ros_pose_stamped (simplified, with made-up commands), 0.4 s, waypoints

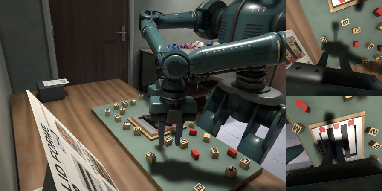R 445 -30 58, 1 -1 -100, 100 3 1, 15. L 564 170 103, -1 1 -100, -89 47 1, 33. Base. Camera 868 521 423, -48 -79 -39, -86 51 4
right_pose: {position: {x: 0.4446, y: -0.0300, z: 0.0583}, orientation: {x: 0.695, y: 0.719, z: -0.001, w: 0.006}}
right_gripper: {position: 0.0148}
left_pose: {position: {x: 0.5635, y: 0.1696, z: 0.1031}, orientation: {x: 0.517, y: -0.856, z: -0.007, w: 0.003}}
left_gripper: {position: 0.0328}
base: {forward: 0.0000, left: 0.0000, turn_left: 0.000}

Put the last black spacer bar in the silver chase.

right_pose: {position: {x: 0.4445, y: -0.0300, z: 0.0491}, orientation: {x: 0.695, y: 0.719, z: -0.001, w: 0.005}}
right_gripper: {position: 0.0083}
left_pose: {position: {x: 0.5635, y: 0.1697, z: 0.1031}, orientation: {x: 0.517, y: -0.856, z: -0.006, w: 0.003}}
